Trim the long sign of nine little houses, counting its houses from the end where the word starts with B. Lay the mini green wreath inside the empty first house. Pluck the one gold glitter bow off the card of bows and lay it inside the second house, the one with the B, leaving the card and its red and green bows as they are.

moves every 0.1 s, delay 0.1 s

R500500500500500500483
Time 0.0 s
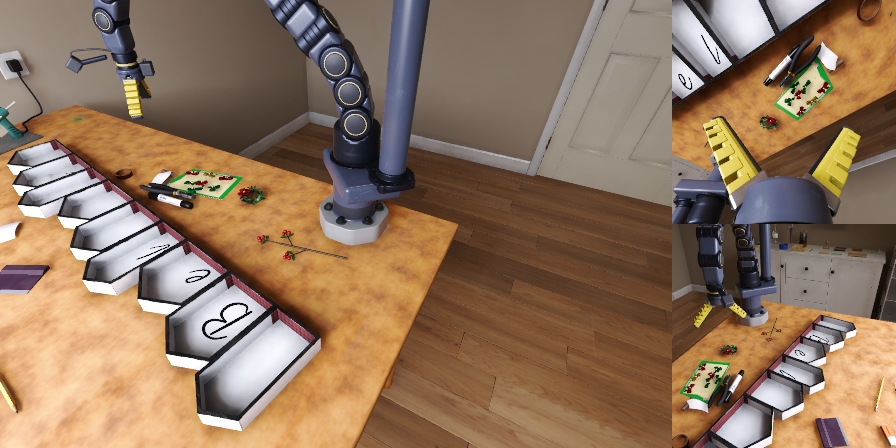C539 R392575447500600501475499597088e434502438

R505503500500503500500
R512510501500508500500
R522519502500515500500
R532528502500522500500
R539534502500527500500
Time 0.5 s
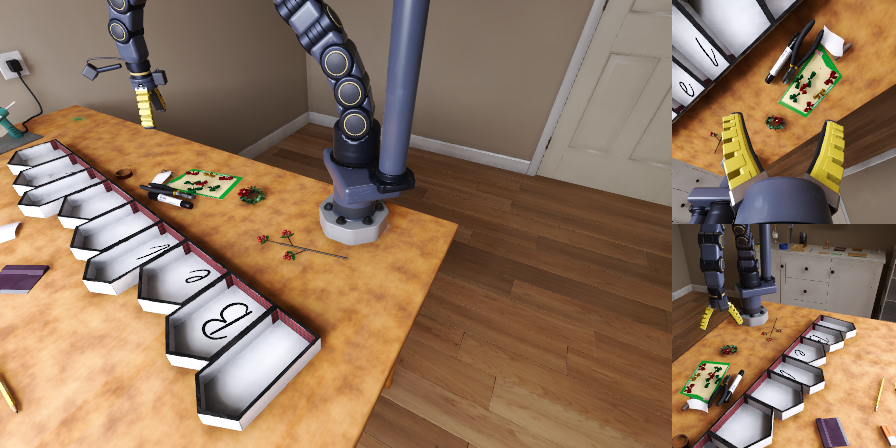C539 R401583447500600501497499600072e438503439

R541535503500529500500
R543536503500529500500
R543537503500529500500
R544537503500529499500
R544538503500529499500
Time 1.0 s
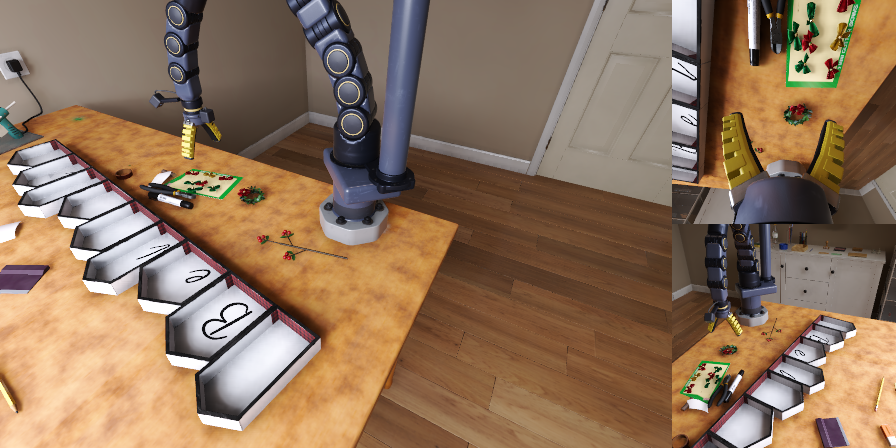C539 R424603448500600500550500587072e443509441

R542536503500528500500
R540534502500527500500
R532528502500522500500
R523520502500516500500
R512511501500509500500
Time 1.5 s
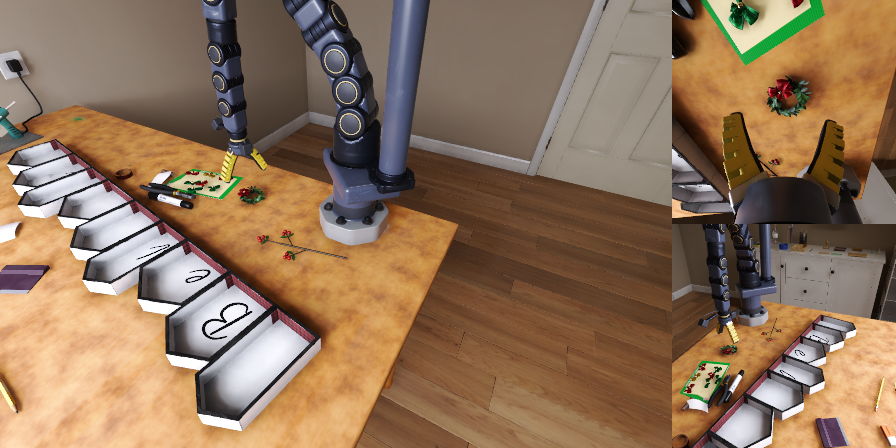C539 R443620449500600500582500557072e445521448

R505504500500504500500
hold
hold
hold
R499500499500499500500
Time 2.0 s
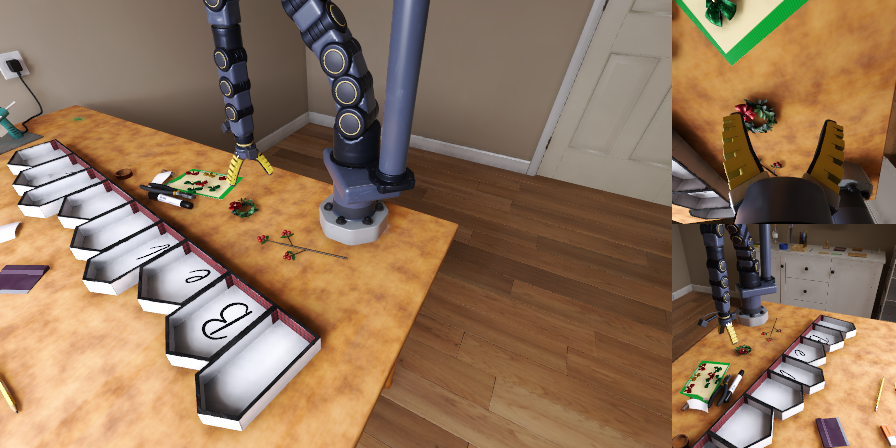C539 R444621449500600500584500554072e445522448

R498500494500497500500
R497500487500495500500
R495500480500492500500
R493500475500490500500
R494500478500491500500
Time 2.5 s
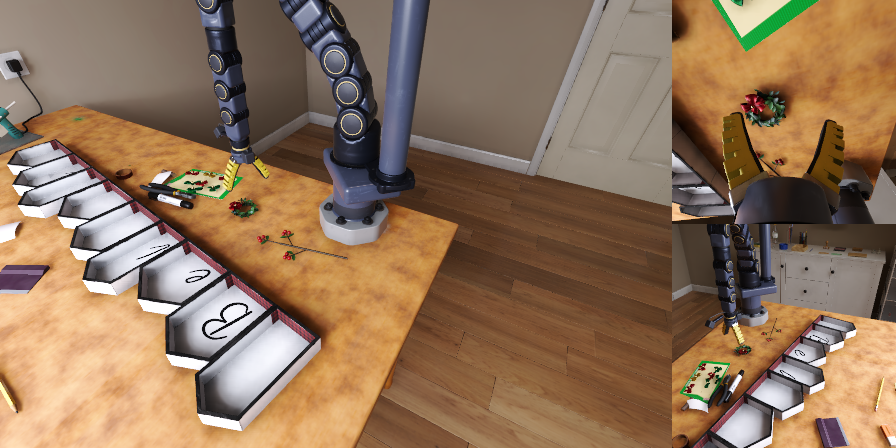C539 R442621442500600500579500561072e443523443

R496500484500493500500
R497499492
hold
R500500500
hold
hold
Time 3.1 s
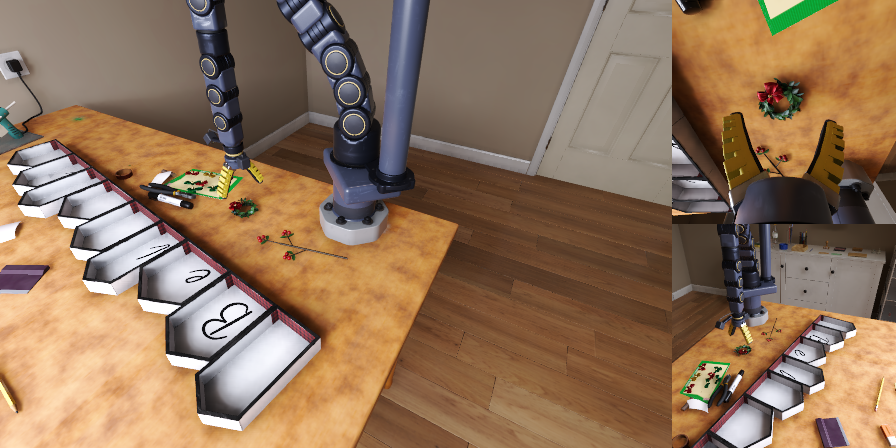C539 R441621437500600500574500568072e441522436

hold
R499508499500501500500
R499517497500503500500
R499524497500503500500
R500528498
R500524499500501500500
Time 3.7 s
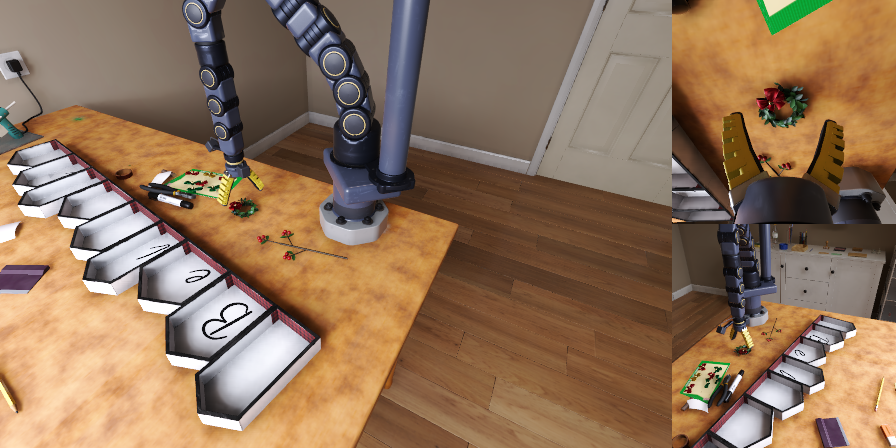C539 R440629436500600500576500565072e436532437

R501517500
R501508500
R501503500
hold
hold
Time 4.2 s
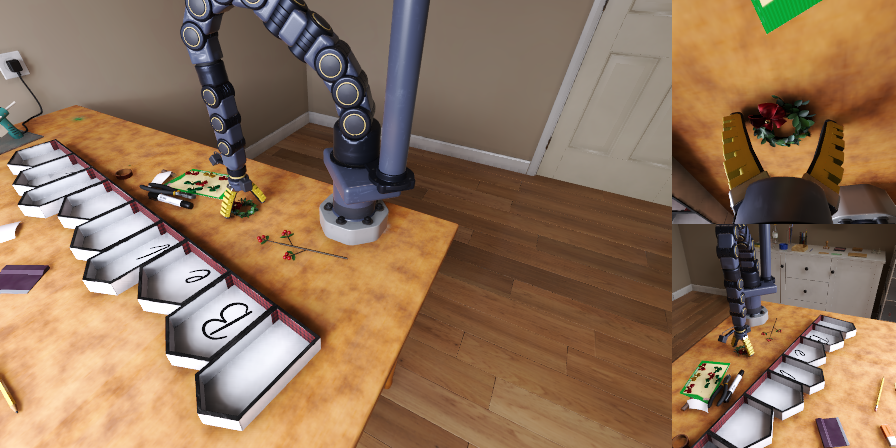C539 R440635436500600500576500565072e435537438

hold
R500500500500500500482
hold
hold
hold
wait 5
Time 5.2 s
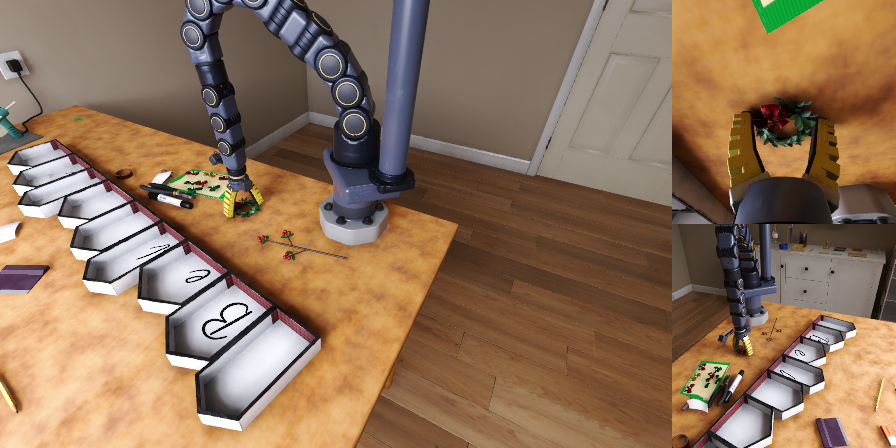C539 R440635435500600500576500565060e435537438

R500499500
R500498500
R500498500
R500498500
R500497500
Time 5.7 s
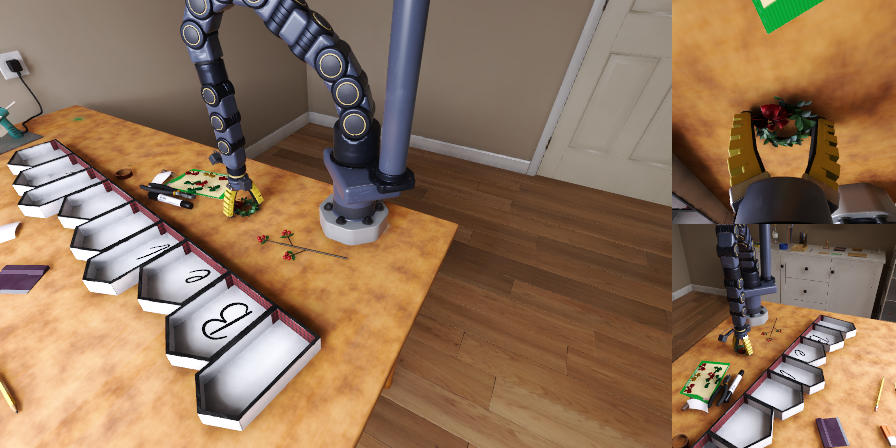C539 R440634436500600500576500565060e435536438

R500496500
R500495500
R499491500
R496484501
R493481501
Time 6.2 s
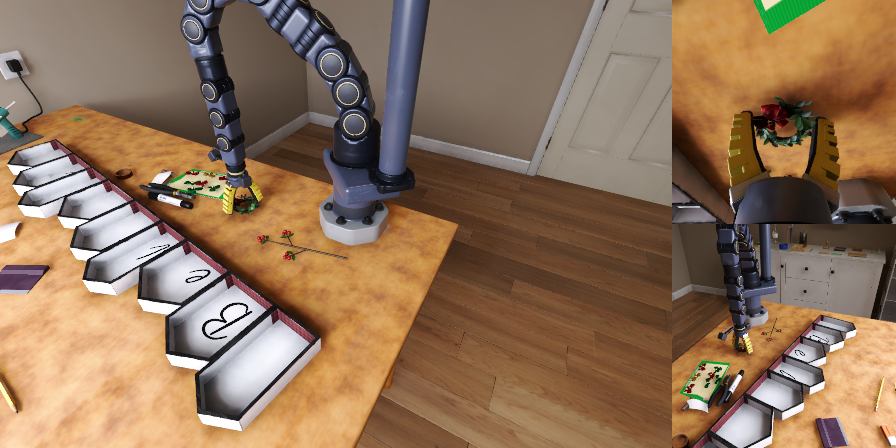C539 R440631436500600500576500565060e437531437

R493481501
R495485501
R497492501
hold
hold
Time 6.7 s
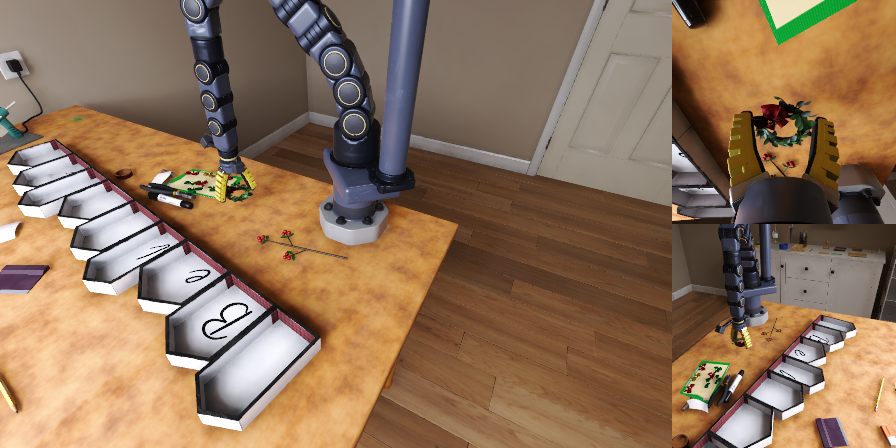C539 R437623436500600500576500565060e439525435

R499493491
R498485480500499500500
R497480465500498500500
R497479452500498500500
R498486443500498500500
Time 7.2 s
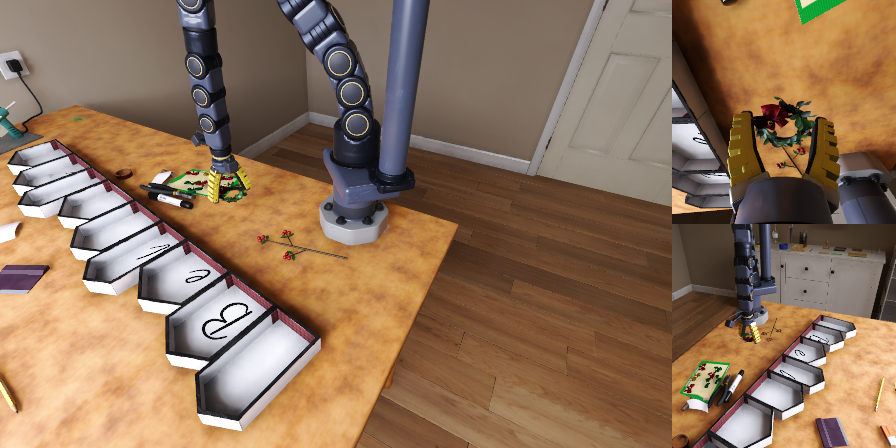C539 R436615422500600501575500566060e442517419

R501496439499498500500
R504500437499498499500
R505501437499498500500
R507501438500498500500
R511501438500498500500
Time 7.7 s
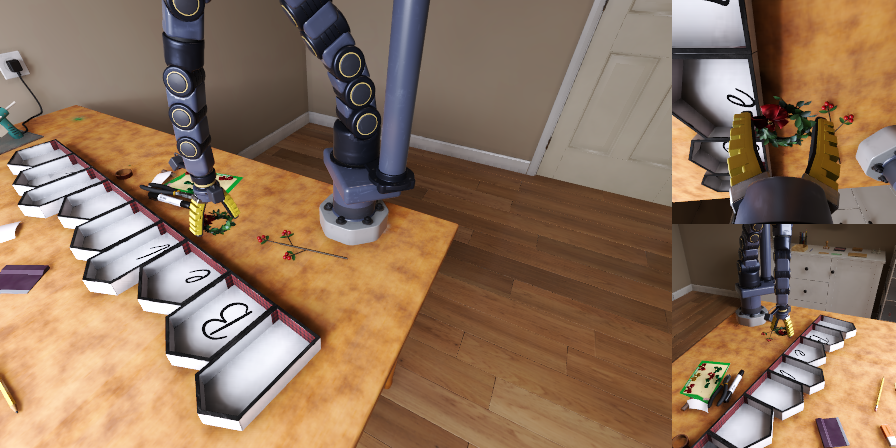C539 R437614388500600501572500569060e449517387

R515501438499497500500
R517500439
R521500441499498500500
R525501442500497500500
R529501443
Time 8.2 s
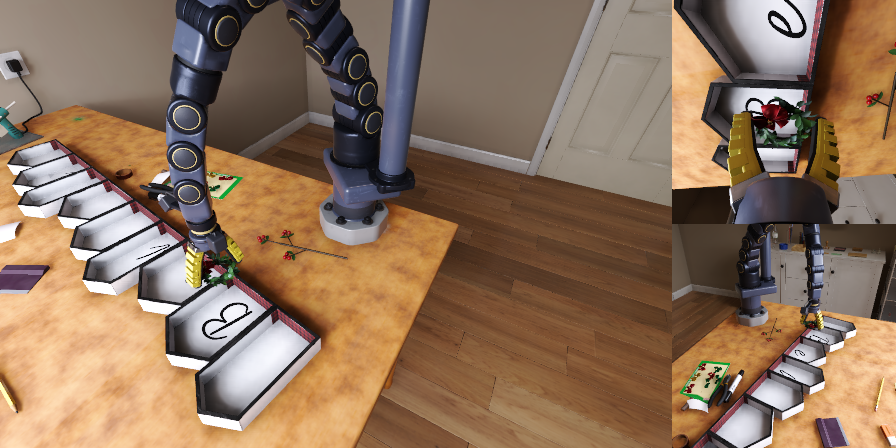C539 R447614355500600501569500572060e466520360

R532502446499498499500
R533507450499497499500
R534512456
R528513467499498500500
R519513480
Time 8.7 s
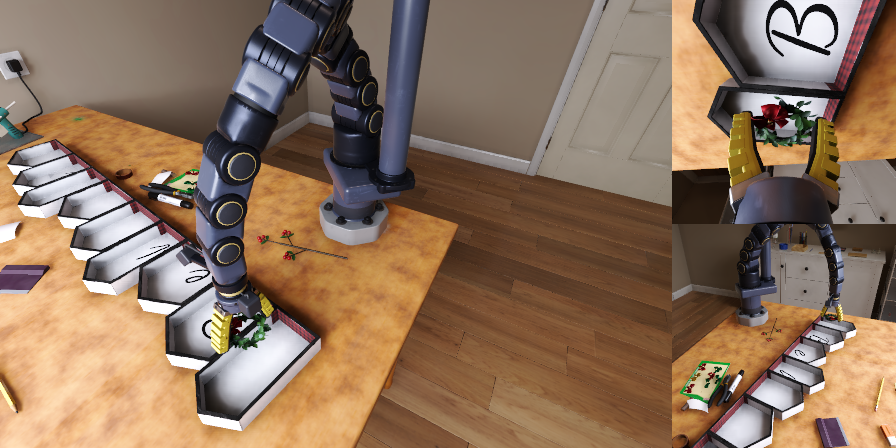C539 R463618331500600501566500575060e482526347

R509508490
R501503497
hold
hold
hold
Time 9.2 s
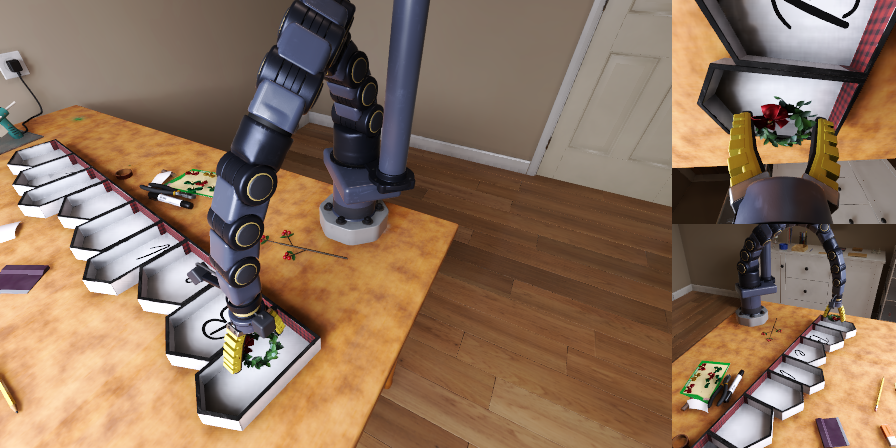C539 R466621327500600500566500575060e486530344

hold
R499508501
R498517501
R499522501
R500524501
R500520500
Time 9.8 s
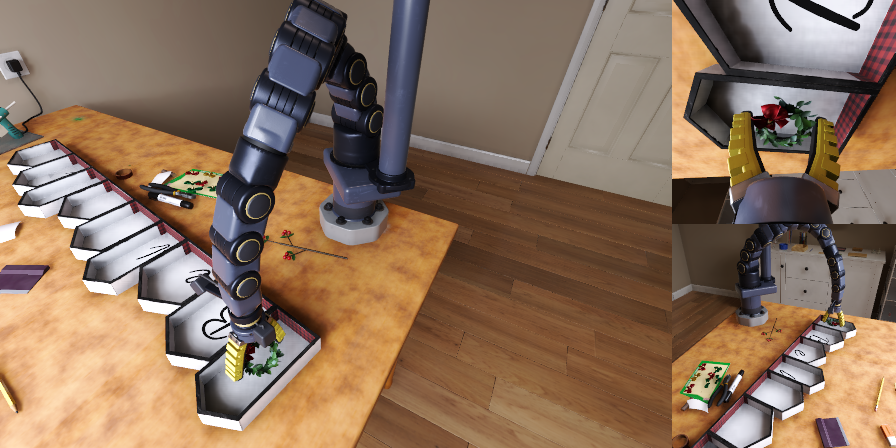C539 R466628328500600500566500575060e483535343

R500513500500500500510
R500507500500500500508
hold
hold
hold
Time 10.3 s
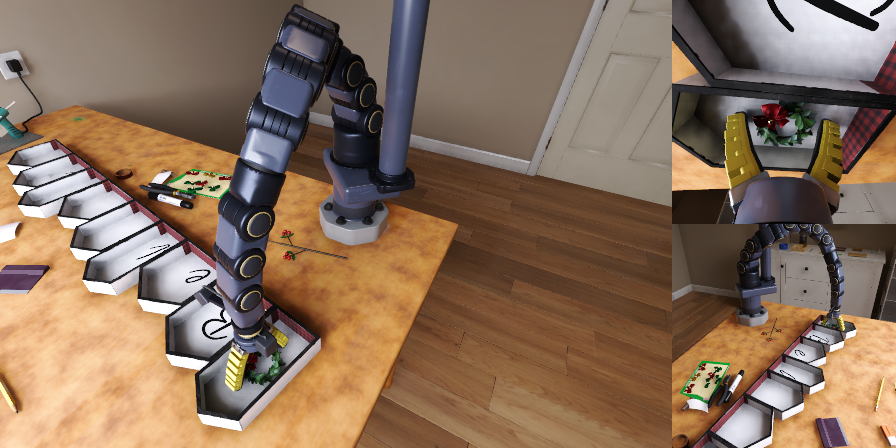C539 R465633328500600500566500575068e482540342

hold
R500489500
R499476502
R493465510500497500500
R486459521500493500475
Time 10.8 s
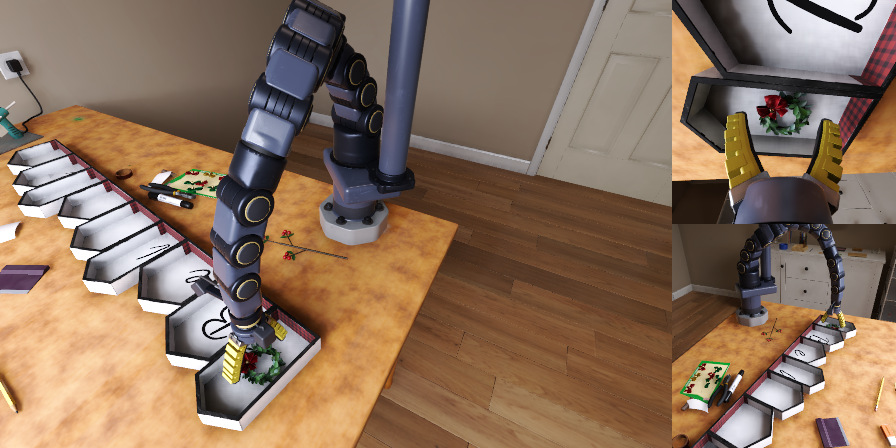C539 R464624330500600500564500577068e483532344

R477467535500489500500
R470480547501485501500
R469491553501484501500
R470497555501484500500
R469501556501484500500
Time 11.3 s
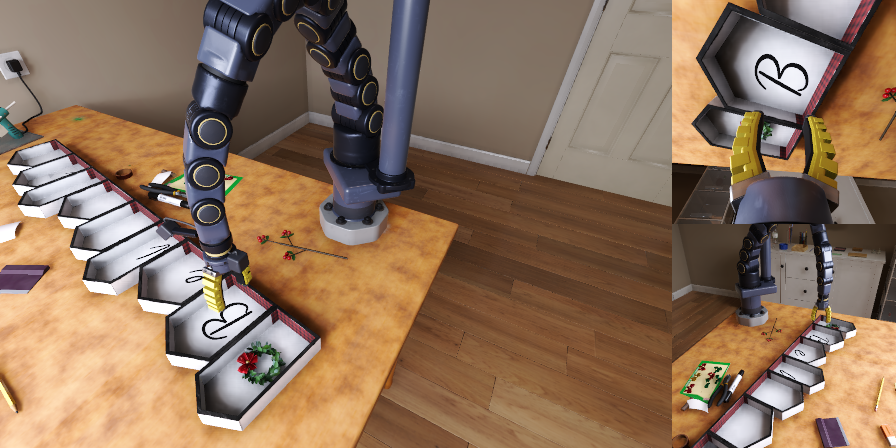C539 R450614354500600499543500590045e467519361

R470501558501484500500
R470500557500484501500
R472500558500485500500
R472500558500485500500
R473500557501484501500
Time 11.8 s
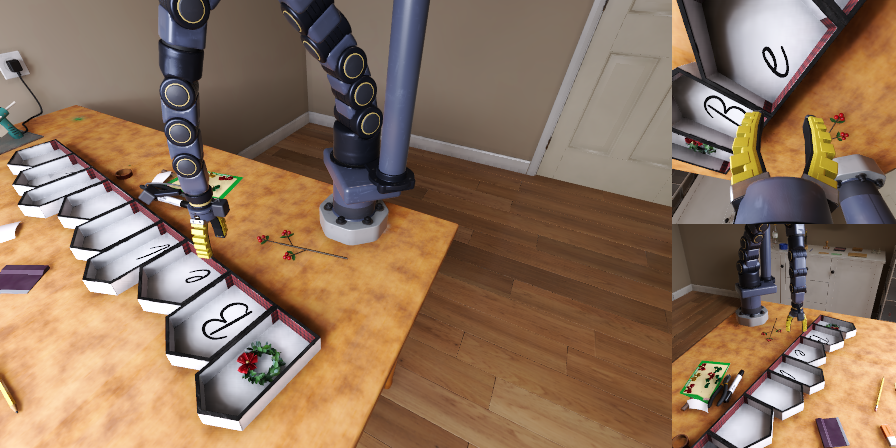C539 R436614386501600499515501599045e447517388

R474501558501484501500
R475501558500485500500
R476500559500485500500
R477500560500484501500
R479501560501484501500
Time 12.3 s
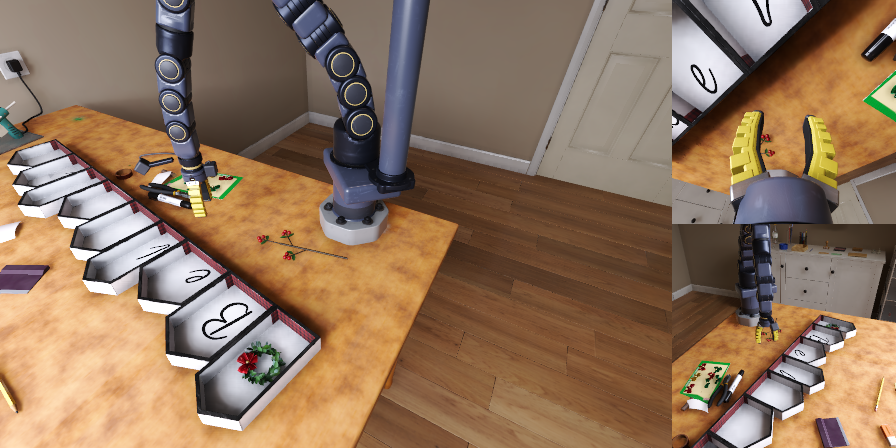C539 R423614418500600499484501599045e436518419

R480501559501485500500
R480501559500485500500
R482501560500485500500
R481500560501484500500
R483502559501484500500
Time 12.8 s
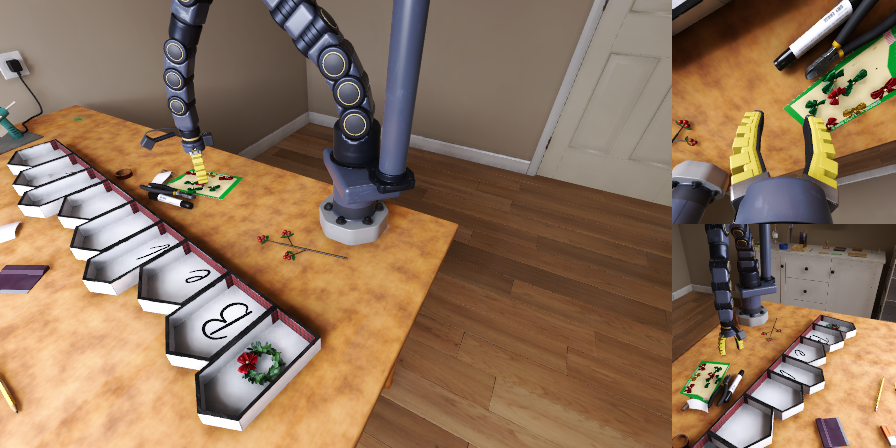C539 R414615448500600499459501591045e435521444

R485510557500484500500
R486516554500485501500
R491518540501488500500
R494516525501492500500
R497511510500496500500
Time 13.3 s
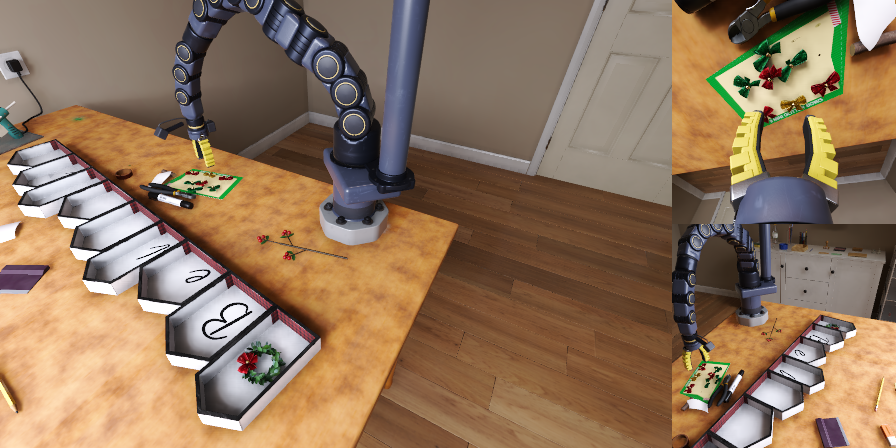C539 R408622476501600500436501577045e434533466

R498503502
hold
hold
hold
R497508501500504500500
R496517503500507500500
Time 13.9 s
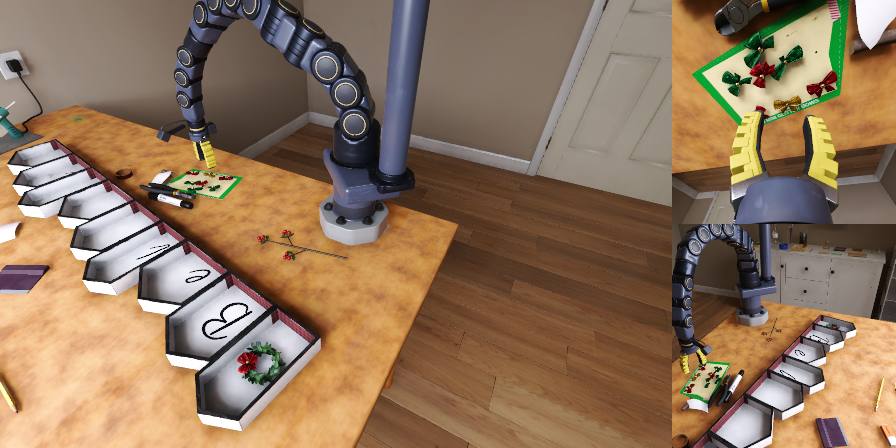C539 R407623477500600500436500577045e433535466

R497522502500505500500
R500523500500503500500
R500518500
R500512500
R500507500
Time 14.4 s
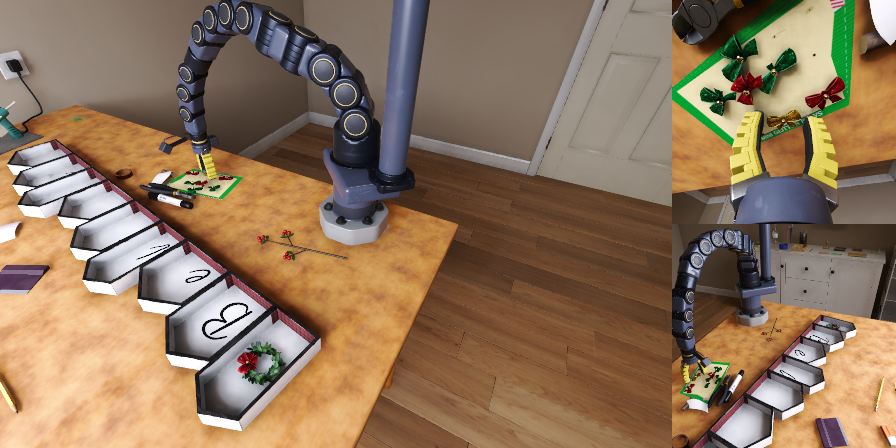C539 R406634478500600499442501581045e430544466

hold
hold
hold
hold
R500502500
R500501500500500500490
